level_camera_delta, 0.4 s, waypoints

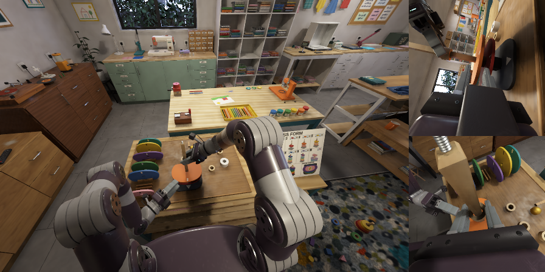R -100 567 423, -76 64 8, 11 0 99, 36. L -149 673 338, 59 3 81, 3 100 -6, 30. Base. Camera 783, 0 69 72, 100 0 0

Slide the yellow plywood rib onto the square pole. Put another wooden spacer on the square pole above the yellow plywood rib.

R500577499500501500464 L418469513473501481500
